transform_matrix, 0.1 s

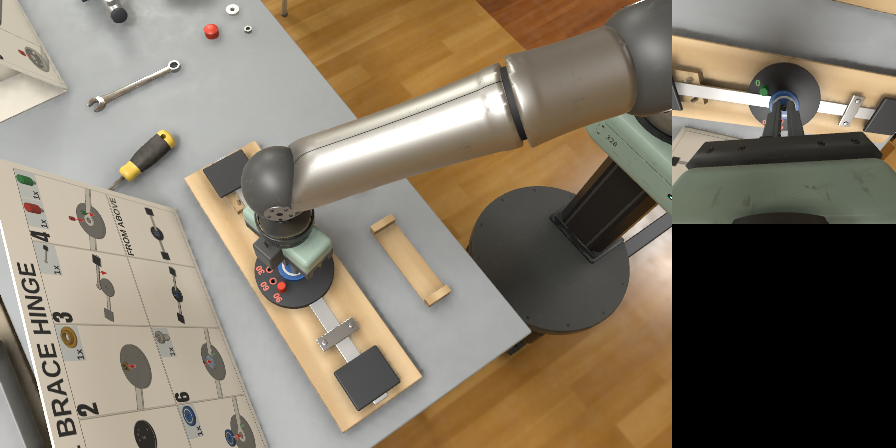R 676 -125 59, -1 0 -100, -24 97 0, 8. Camera 790 146 791, -24 -35 -90, -83 56 1
matrix: -0.970 -0.244 -0.006 0.676 -0.244 0.970 -0.002 -0.125 0.007 -0.001 -1.000 0.059; gripper: 0.008

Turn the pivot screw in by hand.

matrix: -0.997 -0.071 -0.002 0.677 -0.071 0.997 -0.004 -0.124 0.002 -0.004 -1.000 0.059; gripper: 0.000
